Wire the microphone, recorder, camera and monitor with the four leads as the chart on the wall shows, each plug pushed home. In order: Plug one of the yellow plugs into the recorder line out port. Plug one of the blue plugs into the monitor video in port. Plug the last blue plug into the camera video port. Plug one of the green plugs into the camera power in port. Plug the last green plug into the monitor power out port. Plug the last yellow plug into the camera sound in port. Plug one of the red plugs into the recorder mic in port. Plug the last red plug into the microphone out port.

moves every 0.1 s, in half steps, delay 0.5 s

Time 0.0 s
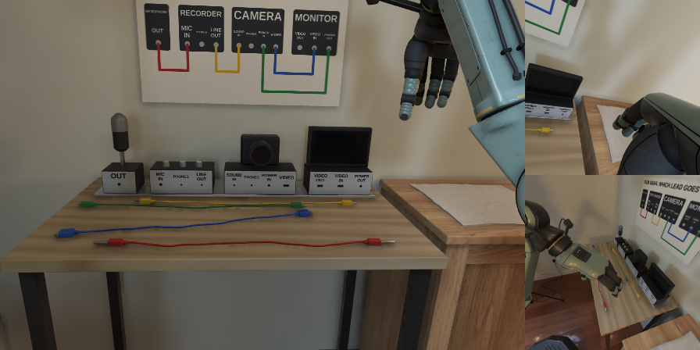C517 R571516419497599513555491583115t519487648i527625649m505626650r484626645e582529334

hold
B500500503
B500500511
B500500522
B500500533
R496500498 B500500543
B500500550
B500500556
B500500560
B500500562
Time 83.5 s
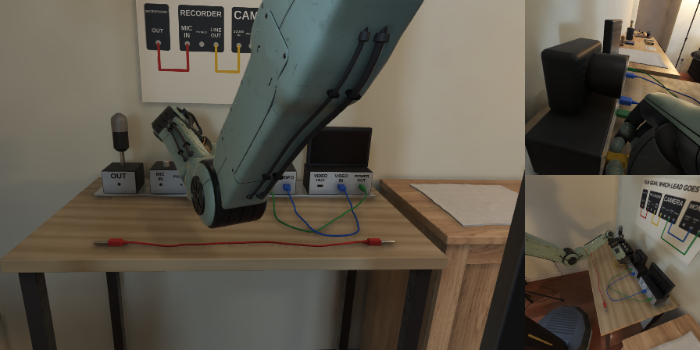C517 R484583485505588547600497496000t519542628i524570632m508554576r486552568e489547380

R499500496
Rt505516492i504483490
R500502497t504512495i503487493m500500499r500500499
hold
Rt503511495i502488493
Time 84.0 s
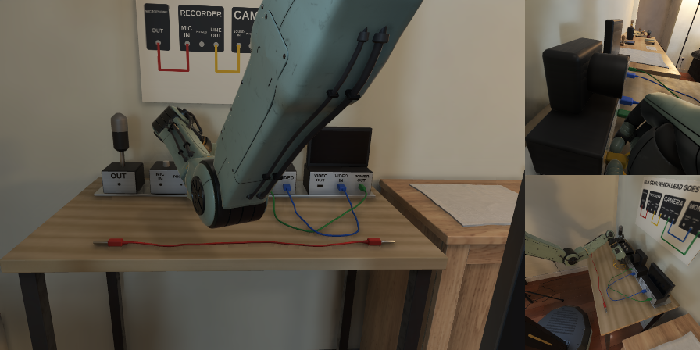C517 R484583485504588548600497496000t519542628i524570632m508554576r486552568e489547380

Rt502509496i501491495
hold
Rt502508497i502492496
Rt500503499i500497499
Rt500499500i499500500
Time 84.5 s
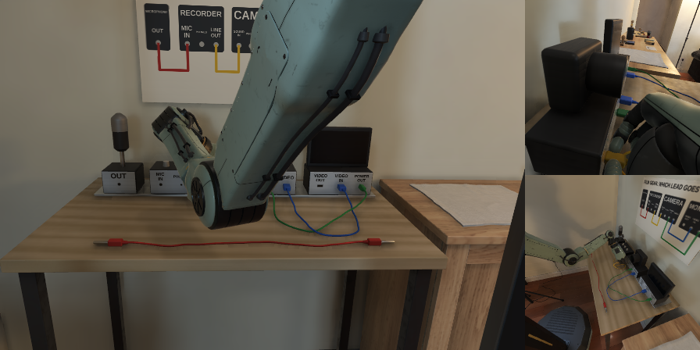C517 R484583485504588547600497496001t521542629i525569632m508554575r486552567e489547379

Ri499501500
Rt500499500
Rt500499500i500501500
Rt500497500i500503500
Rt501492502i499508499m500499504r500499503
Rt501491501i499509498m500499507r501497507
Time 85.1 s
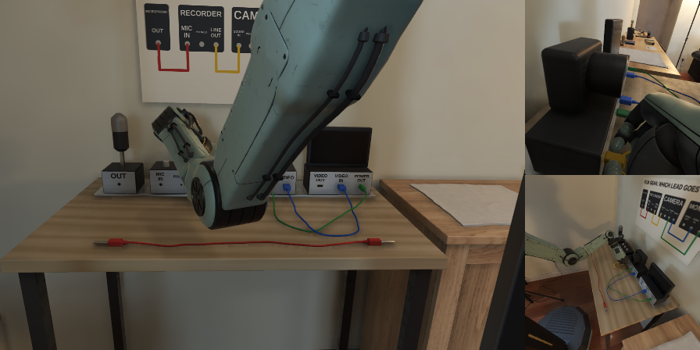C517 R484583485504588547600497496003t520540629i524570632m508554575r486552567e489547379

Rt501496500i499506499r501497509
Rt501500499i500502500m500500507r501498508
Ri500499500m500500507r500499506
R502496499m500500507
R501474489497496497500r500500502
R504448476492492493500r500500501
R514436460483482485500
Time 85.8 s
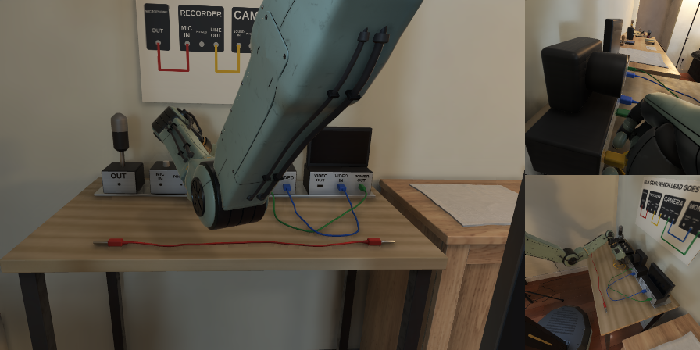C517 R484583485504588547600497496015t521532629i523580631m508553581r487549574e489547379

R527438447476474476500
R549456440471468470500
R571474438468466469500
R585488437467466468500
R592494436468466467500
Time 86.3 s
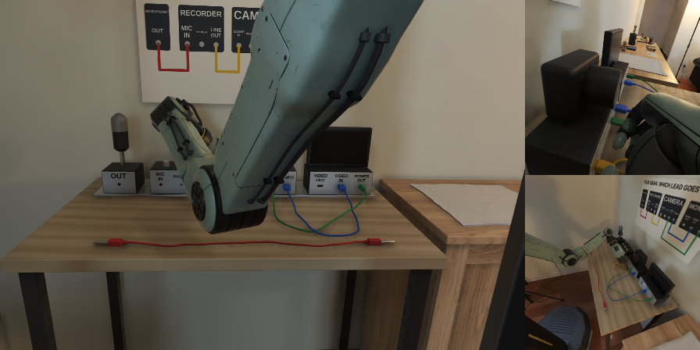C517 R485576481505590544600493501013t522534629i523579631m508553589r487548579e489548378

R594498438469466468500
R594498438468468469500
R594500438467468468500
R591500437468466467500
R591502437469466468500
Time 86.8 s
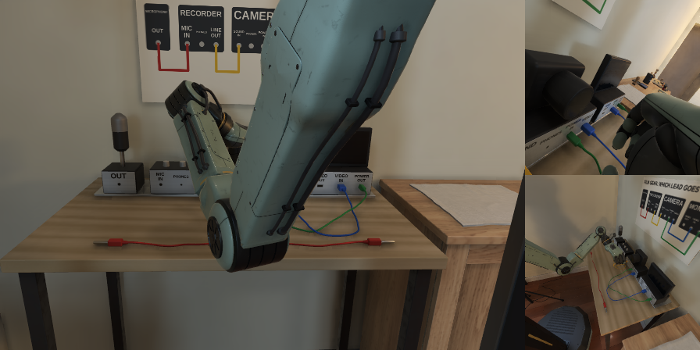C517 R502567463521596521589473537013t522534629i523579631m508553589r487548579e497557367

R591506437468466469500
R589510439468466469500
R588516440469466468500
R585524440471468470500
R580530443472470471500
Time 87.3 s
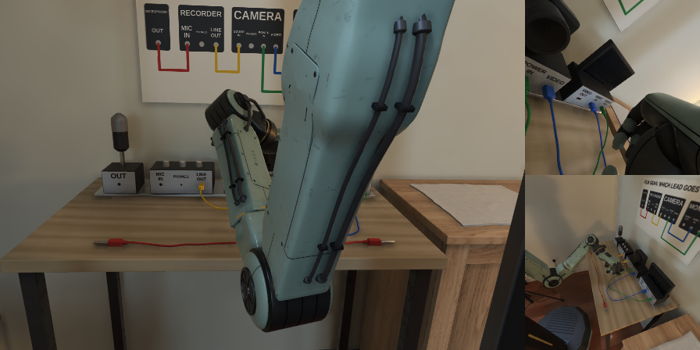C517 R529566445545589503561467572013t522534629i523579631m508553589r487548579e509567350

R566542460477474475500
R548552477482482481500
R528550490490490488500
R510542500496494495500
R503524503
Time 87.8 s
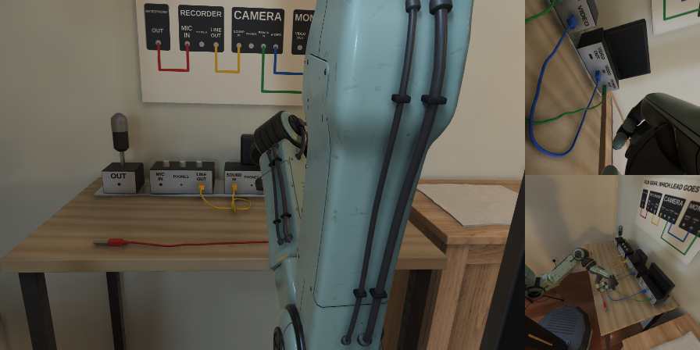C517 R554570428568573497526480594013t522534629i523579631m508553589r487548579e519572327

hold
R500502500
hold
hold
R498512501
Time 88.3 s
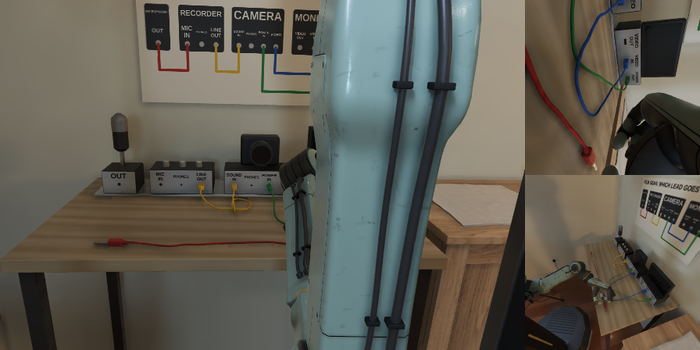C517 R564582424577564498512490599013t522534629i523579631m508553589r487548579e520572313

R498530501
R498532501499500498500
R498524501
R500514500
hold
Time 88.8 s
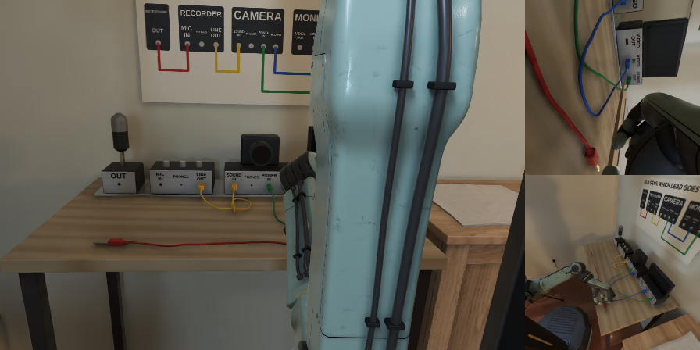C517 R564582424577564498512489599013t522534629i523579631m508553589r487548579e520572313

hold
R498502501t501500500i500499500
Rt501504500i501495500
R497500500
R497500500t501504500i501495500
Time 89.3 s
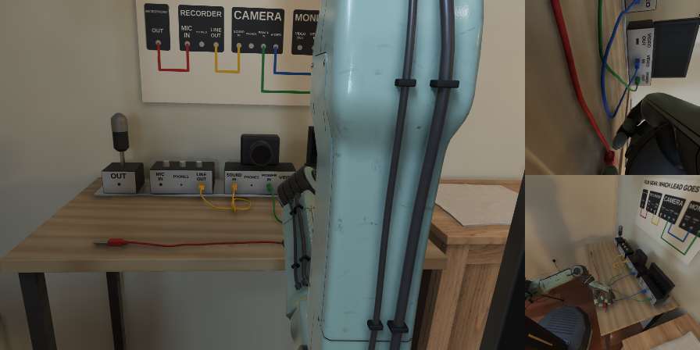C517 R564589424577564498512490599013t522534629i523579631m508553589r487548579e520572311

R497500500t500503500i500495500
R496496501500498500500t500502500i500495500
R490474503500496500500i500495500
R478446508501490502500t501502500i501495500
R450432514504478502500t501501498i501497498
R424432523503468503500t501508495i502492494m500500497r500501497
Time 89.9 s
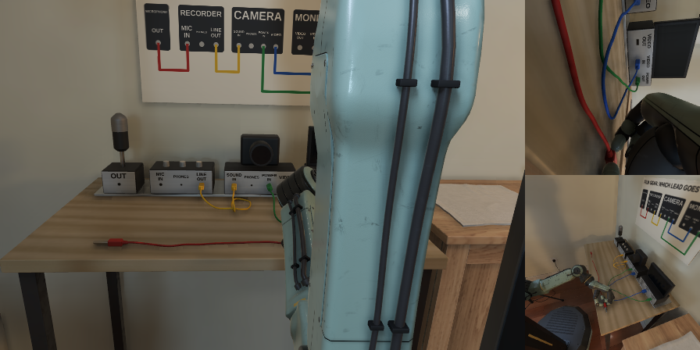C517 R563589424577564497512490599007t522537629i524574631m508553589r487548579e520572311

R406438527503460503500t502515492i503487491m500500496r500500496
R397448529503456503500t502515493i503486491
R393460530504456505500t501516493i502484491m500500496r500500497
R391468531504456505500m500500496r500500497
R390476532504454505500t501516492r500500497
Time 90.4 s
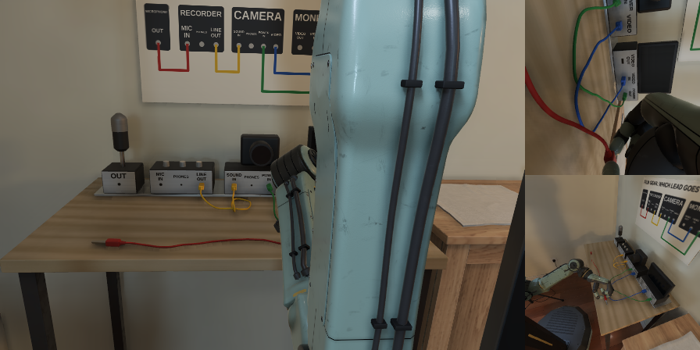C517 R555577427576565508499488599003t523539628i525569631m508553589r487548579e520572312

R388482533504454505500m500500496r500501497
R388488533504454505500r500501497
R388494533502456506500i501484490m500500496r500501497
R387500535503456507500
R385504533505454506500m500501497r500501498
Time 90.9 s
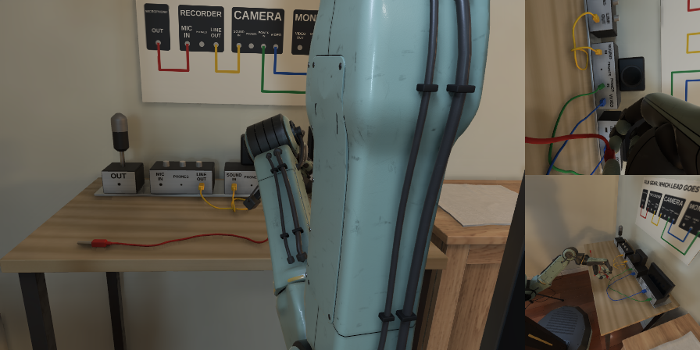C517 R525565436564566539460485590001t523541628i528568631m508553582r487549574e521572315

R387510532504454505500
R390514532502454506500
R390518532502454506500r499501499
R390522532503454507500
R391530534505454506500
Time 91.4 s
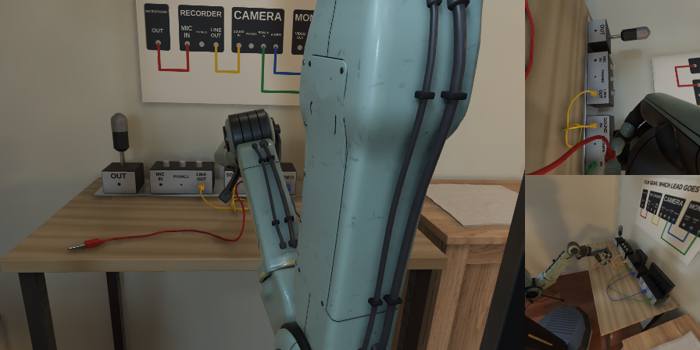C517 R493563447540566564428481566001t522540628i524568631m508553577r487550570e519572322

R394536534504454505500
R401540536502458506500
R412542540502462506500
R433542544501470504500
R452538546501480504500
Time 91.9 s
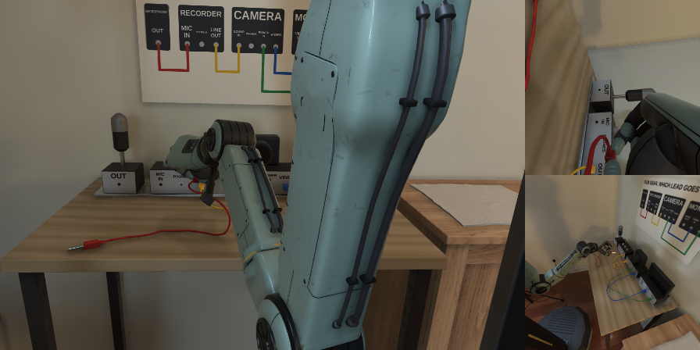C517 R461567456508565576408476530002t522540628i524568631m508554576r486551568e515571333

R473530540500488503500
R488522530
R497512515500498500500
hold
hold
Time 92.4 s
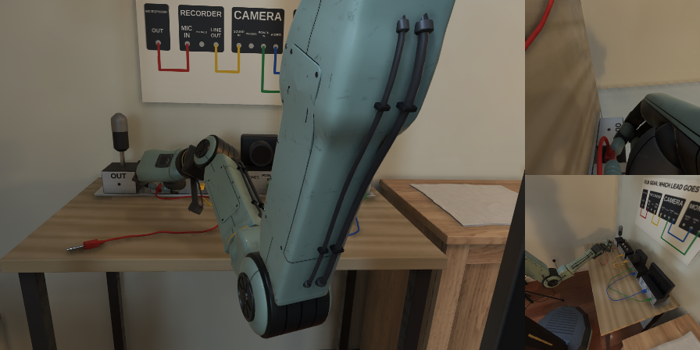C517 R437578467481562576404473498002t522540628i524568631m508554576r486551568e509567348

hold
hold
R501500507498500501500t504516493
R499498511
R500496513498502501500
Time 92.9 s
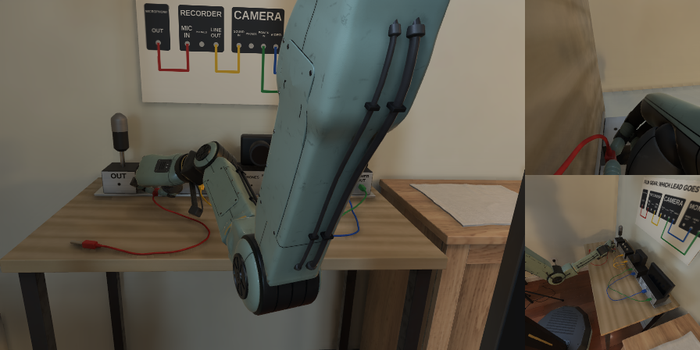C517 R434582472477562575404473494002t522540628i524568631m508554576r486551568e507565355

R500498510
R500500513
R500500516
R499500511
R499500506
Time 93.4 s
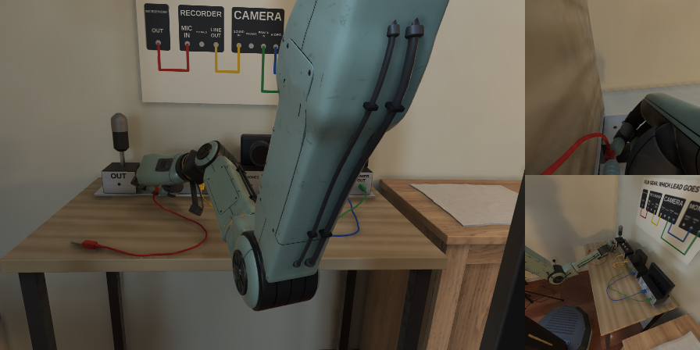C517 R434582474477563574404472494002t523540628i524568631m508554576r486551568e506564357

hold
hold
R500500510
R499500518
R499500524500500500500
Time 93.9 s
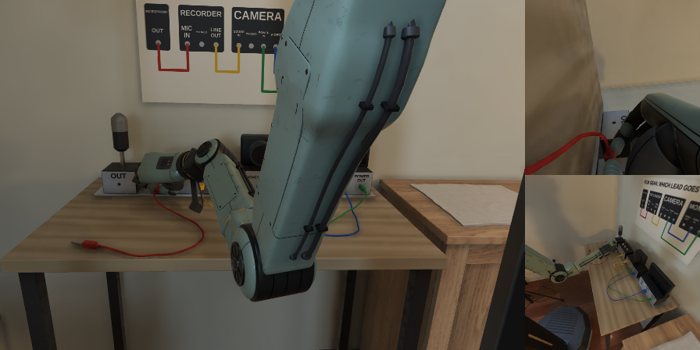C517 R434582477477563574404472495002t523540628i524568631m508554576r486551568e506563359

R498502527
R498502527
R498502527
R498502527
R499502524t500516493
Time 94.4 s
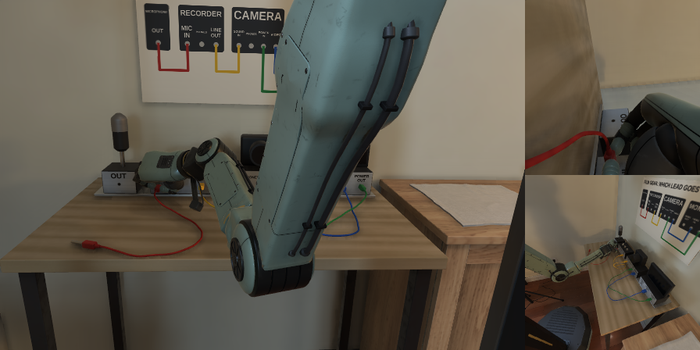C517 R433581479477563574404472495002t524540628i524568631m508554576r486551568e505562362

hold
Rt499517492
hold
hold
R499502508
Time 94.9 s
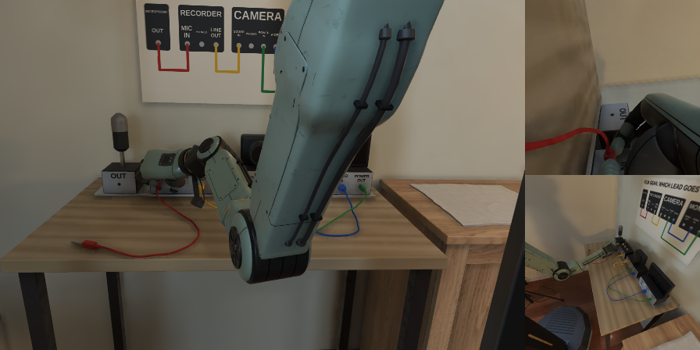C517 R433581483477563574404472494002t525540628i525568630m508554576r486551568e504560365

R501502502
R502502499
R500502497
R500502497
hold
hold
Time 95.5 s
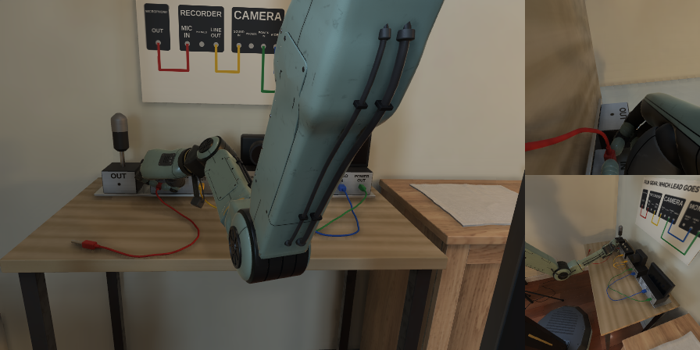C517 R433581483477563574404472495002t524540628i525568630m508554576r486551568e504560365

Rt501508496i502491495
Rt501500500i500499500
Rt500499500i500501500
Rt500499500
R500500500t500499500i500501500
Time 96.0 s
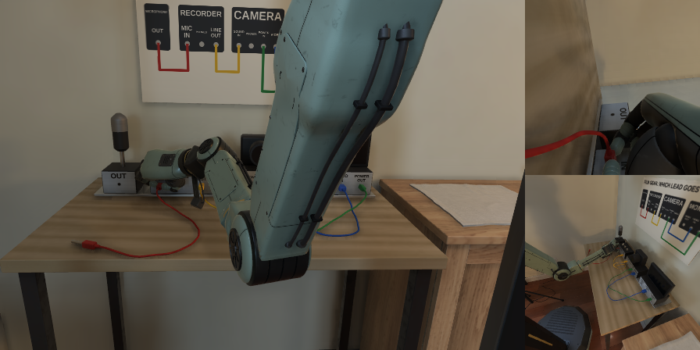C517 R433581482477563574404472495002t522540628i524568631m508554576r486551568e504561364

Rt500499500i500501500
Rt500494501i499505499m500500501r500500501
Rt501491502i499511499m500499506r500498505
Rt500494500i499508499m500498509r501499506
Rt500499500m500498509r501499506
R501486494500496500500t500503499m499500507r500499506
R500460484502492499500m499500505r500499505
R501442466503480497500t500502500r500499504
R499438444503464497500i500499500
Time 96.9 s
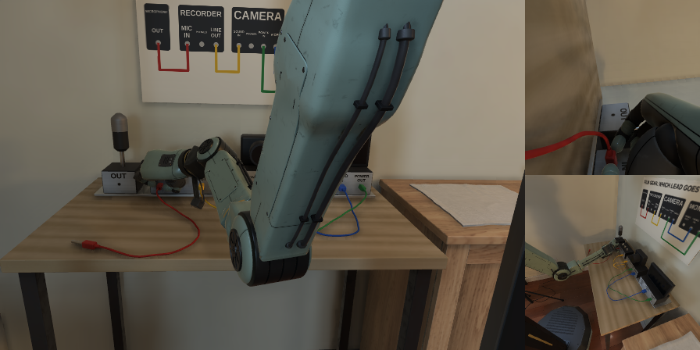C517 R433582482477563574404472495012t522533629i524575631m508554578r486551569e504561364

R494450425503454495500
R486474412505448493500r500500501
R478494402503446495500
R474504398503446495500
R473506396503446495500
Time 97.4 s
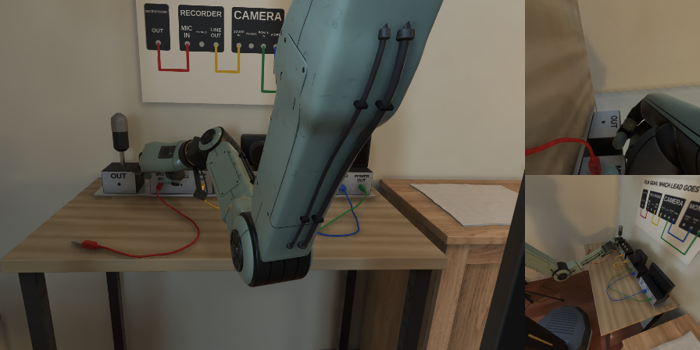C517 R433574478472562573405473487013t522534629i523579630m508552589r486549578e505561364

R473504396503446495500
R472504394503446495500
R472508394502446493500
R474516400502448493500
R476524409503450495500
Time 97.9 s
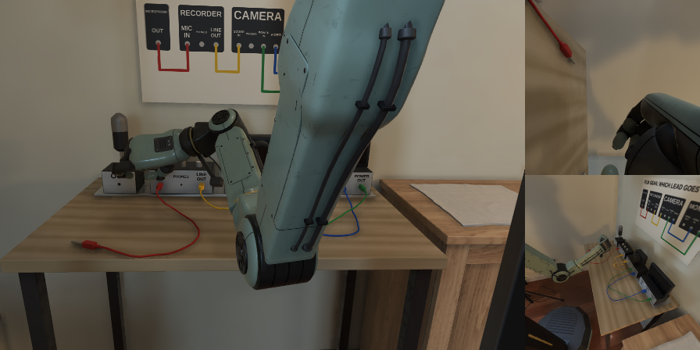C517 R428567453444561557420479444012t522534629i523579630m507552589r487549580e507562363

R480536427502458496500
R484548454500470497500
R490552478500482497500
R495542494500490497500
R500526500499496498500
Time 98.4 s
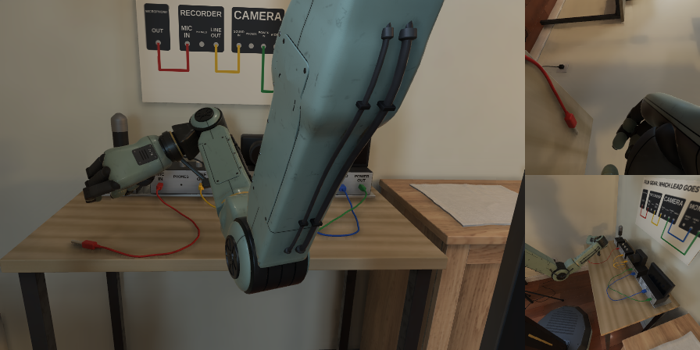C517 R420569423427562528455487412012t522534629i523579630m507552589r487549580e503562362

R500512500
hold
hold
hold
R501514502500504500500
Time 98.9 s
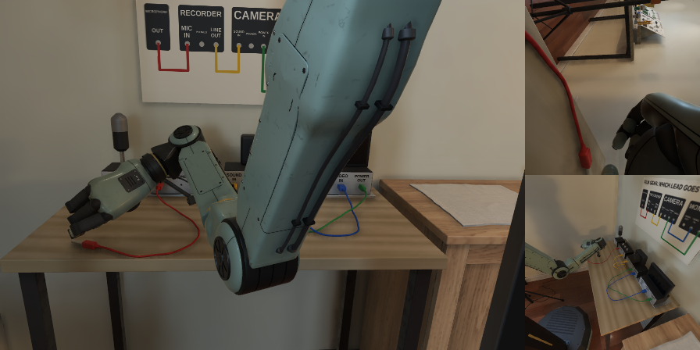C517 R416581412424564510478489403012t522534629i523579630m507552589r487549580e500561361

R500528503500510500500
R501530502
R500522500
R500512500
hold
hold
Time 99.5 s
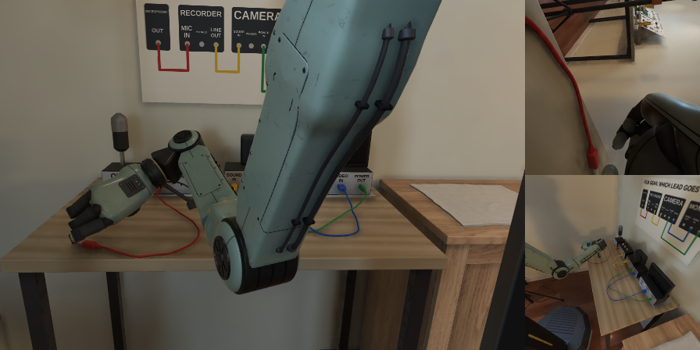C517 R416584412424564511477489403012t522534629i523579630m507552589r487549580e500561361

Rt500501500i500499500
R502500499500502500500t500504500i501495500
hold
R503500500t500504500i501495500
R503500500i500495500
R503496500i500495500
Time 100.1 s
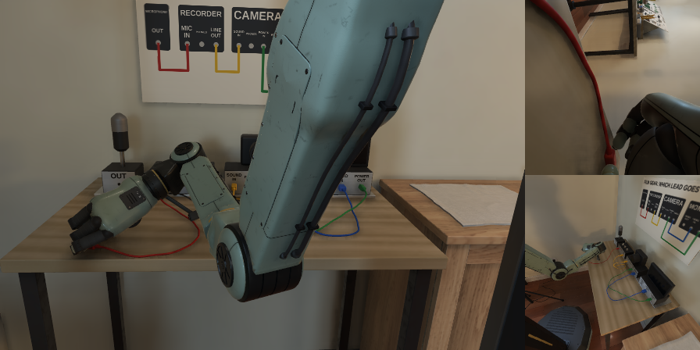C517 R416589412424564513474489404012t522534629i523579630m507552589r487549580e501562359

R500474503500502500500t500501500i500495500
R496448511500508500500t500502500i501495500
R490432529500524500500t500502498i500497498r500500499
R485430548500540500500t501509495i502492495m500500497r500500497
R484444559500548500500t502515491i503487491m501500496r500500496
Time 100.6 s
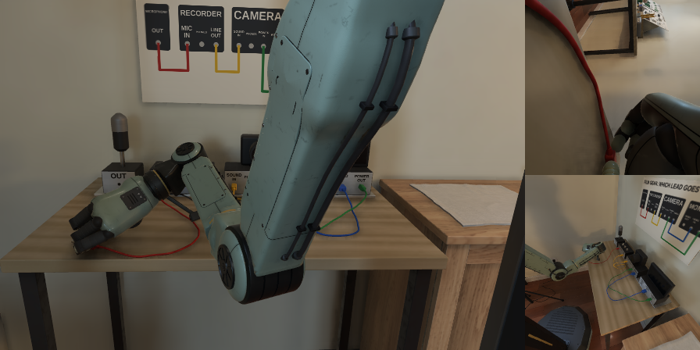C517 R416589412425564514473489404004t522539629i524572631m507552589r487549580e501563358

R484462564501552502500t502516492i503486492
R483476568501552502500t502517492i502484492m500500496r500500497
R482486571501552502500m500500496r500500497
R481496572501552502500i500484491m500500496r500500497
R481504572503554500500m500500496r500501497
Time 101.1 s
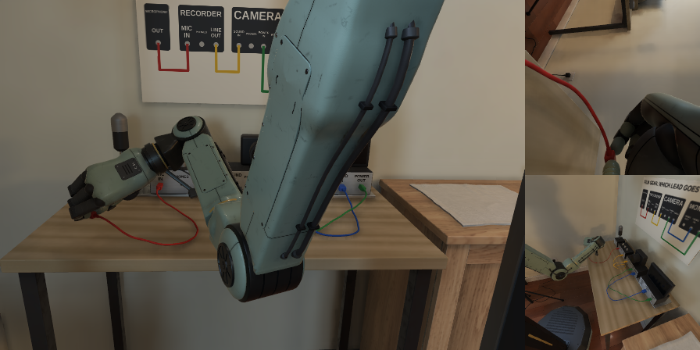C517 R414573421430565530453489413001t522540628i525569630m508552588r487549578e501562359

R482512573503554500500m500500496r500501497
R482520571503552500500
R484528569503550500500m500501497r500501497
R485534568503544500500
R487536564503532500500
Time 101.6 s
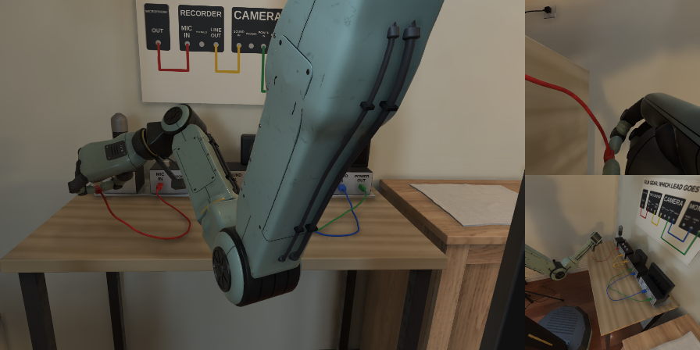C517 R410569442452565559417489446000t522541628i527568631m508552581r487549573e500563357

R491534556503518500500t503517491m500501499r500501498
R495528542502510499500
R498522530
R500512516
hold
